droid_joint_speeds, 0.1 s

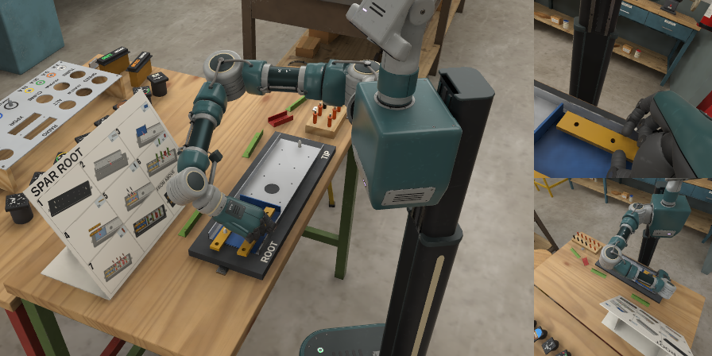R joints 87 25 -107 97 133 -84 -82, 333 -14 39, -28 -24 -93, -86 49 14, 11, tips 18 28 107, 18 63 109, 6 46 63, -10 43 56, -22 42 51. Torso joints 702. Base. Camera 415 948 1013, -8 -76 -64, -99 11 0

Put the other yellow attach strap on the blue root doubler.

[-0.06, -0.02, -0.02, -0.04, -0.04, 0.02, -0.03, 1.00, 0.000, 0.000, 0.000, 0.000, 0.000, 0.000, 0.000, 0.000, 0.000, 0.000, 0.000, 0.000, 0.000, 0.000, 0.000, 0.000, 0.000, 0.000, 0.00]
